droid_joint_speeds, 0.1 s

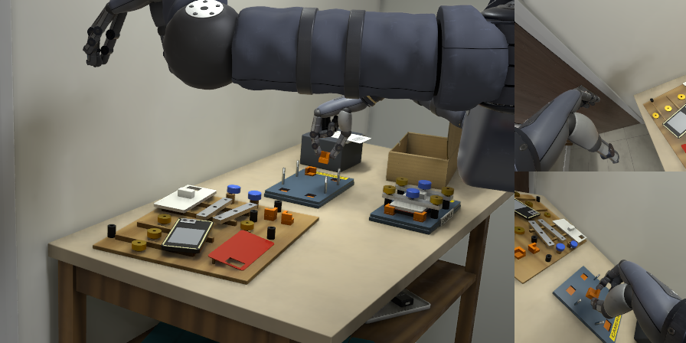R joints -5 44 35 85 67 -72 -33, 442 -580 102, 9 10 -99, 99 8 9, 8, tips 15 30 124, 16 60 125, 7 45 63, -10 42 56, -22 42 51. L joints 86 13 -67 86 49 -97 62, 611 -3 357, 0 0 -100, -100 0 0, 96, tips 15 12 123, 21 -106 124, 4 -106 125, -13 -107 122, -28 -104 102. Torso joints 751. Base. Camera 72 1142 578, 28 -92 -29, -95 -30 6

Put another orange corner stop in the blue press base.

[0.14, 0.12, 0.22, -0.69, 0.04, 0.23, -0.13, 1.00, 0.000, 0.000, 0.000, 0.000, 0.000, 0.000, 0.000, 0.000, 0.000, 0.000, 0.000, 0.000, 0.000, 0.000, 0.000, 0.00, 0.00, 0.00, 0.00, 0.00, 0.00, 0.00, 0.00, 0.000, 0.000, 0.000, 0.000, 0.000, 0.000, 0.000, 0.000, 0.000, 0.000, 0.000, 0.000, 0.000, 0.000, 0.000, 0.000, 0.000, 0.000, 0.00]
